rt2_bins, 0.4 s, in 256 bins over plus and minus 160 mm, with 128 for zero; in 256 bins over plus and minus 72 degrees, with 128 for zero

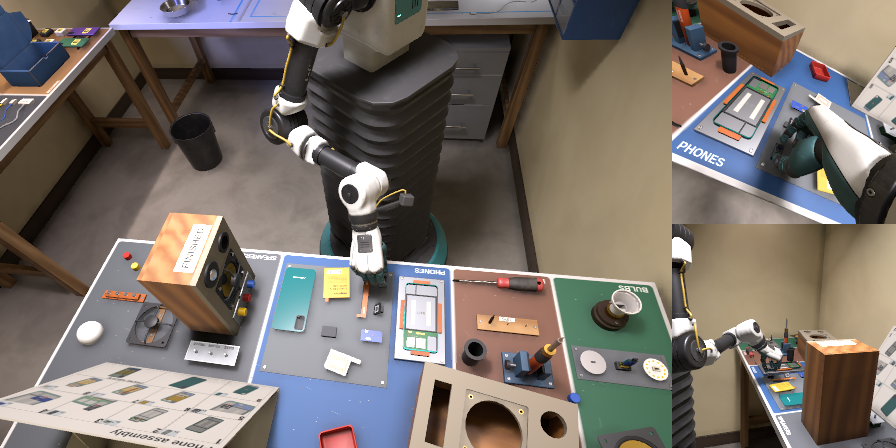R 347 -354 42, 20 17 -97, 64 -77 0, 10, tips 15 30 124, 15 66 126, 7 43 75, -9 40 66, -21 39 59. Base. Camera 650 -675 867, -49 33 -81, 66 75 -9

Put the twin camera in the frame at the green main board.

0 126 127 122 128 128 134 228 128 128 128 128 128 128 128 128 128 128 128 128 128 128 128 128 128 128
